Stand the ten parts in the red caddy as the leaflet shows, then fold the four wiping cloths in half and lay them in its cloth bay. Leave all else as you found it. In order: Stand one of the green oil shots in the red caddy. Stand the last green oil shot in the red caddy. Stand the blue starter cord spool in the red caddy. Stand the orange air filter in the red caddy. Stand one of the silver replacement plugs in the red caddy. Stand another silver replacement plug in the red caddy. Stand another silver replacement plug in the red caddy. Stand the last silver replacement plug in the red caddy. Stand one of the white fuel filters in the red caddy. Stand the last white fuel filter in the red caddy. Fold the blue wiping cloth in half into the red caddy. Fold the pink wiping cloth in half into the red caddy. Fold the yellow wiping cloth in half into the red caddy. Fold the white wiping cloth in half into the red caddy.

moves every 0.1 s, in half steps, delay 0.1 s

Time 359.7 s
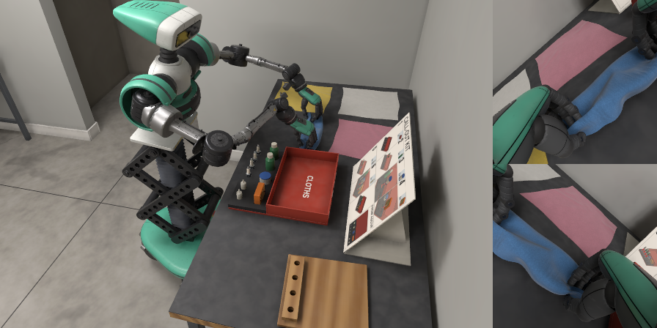C539 R549738580503600509599498490015t515532625i521562625m504562625r487562622l472563609e468693513 L562738624498600491410502544015t515468624i521438625m504438625r488438622l472436609e483695702

Rt500501500m500499500 Li500501500
Rr500501500
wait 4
R503500500 L501500498
hold
hold
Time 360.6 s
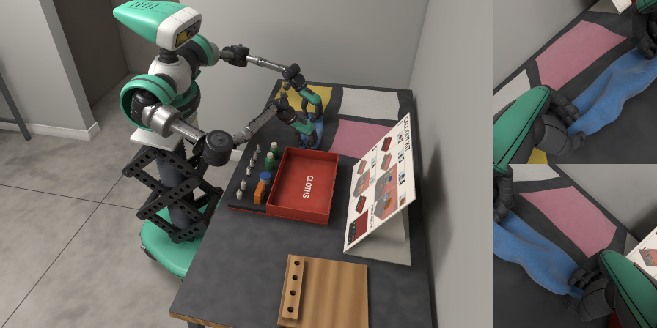C539 R550738580503600509599498490014t515532625i521562625m504561625r488562621l472563609e468693513 L562738624498600491410502544014t515468624i521439625m504438625r488438622l472436609e483695702

hold
L500500500
R498498499 L502498501
R496494495 L500494503
R496492492 L500490503
hold
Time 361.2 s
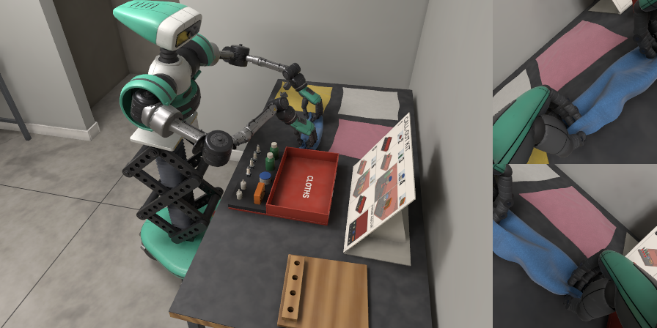C539 R549737579503600509599498490014t515532625i521562625m504561625r487562622l472563609e468693512 L562737625498600491410502544014t515468624i521439625m504438625r488438622l472436609e483695702

hold
Rt500503500i500497500m500498501r500497500l500497500 Lt500497500i500502500m500502500r500503500l500503500
Rt500506500i500495500m500496501r500495500l500495500 Lt500495500i500504500m500505500r500505500l500505500
Ri500495500m500496500 Lr500505500l500505500
